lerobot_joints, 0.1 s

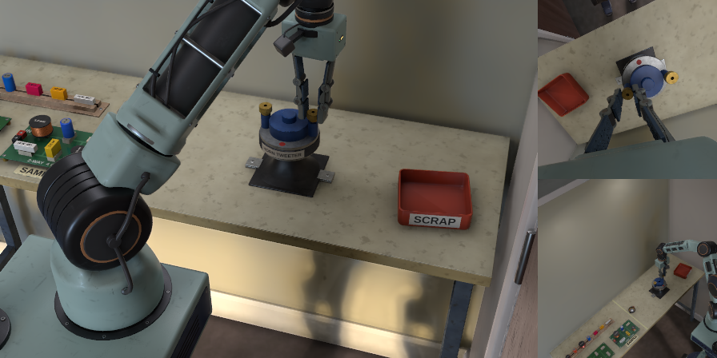R joints 41 45 43 89 -34 60 -163, 564 -123 159, 0 0 -100, 12 99 0, 23. Torso joints 377. Base. Camera -526 -402 944, 72 24 -64, 30 -95 -2
{"j1.pos": 41.3, "j2.pos": 44.9, "j3.pos": 43.0, "j4.pos": 88.7, "j5.pos": -33.8, "j6.pos": 60.2, "j7.pos": -162.8, "grip.pos": 17, "t1.pos": 376.6, "forward.pos": 0.0, "left.pos": 0.0, "turn_left.pos": 0.0}

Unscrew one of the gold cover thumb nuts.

{"j1.pos": 40.9, "j2.pos": 44.8, "j3.pos": 42.6, "j4.pos": 88.5, "j5.pos": -33.7, "j6.pos": 60.2, "j7.pos": -161.4, "grip.pos": 11, "t1.pos": 376.6, "forward.pos": 0.0, "left.pos": 0.0, "turn_left.pos": 0.0}
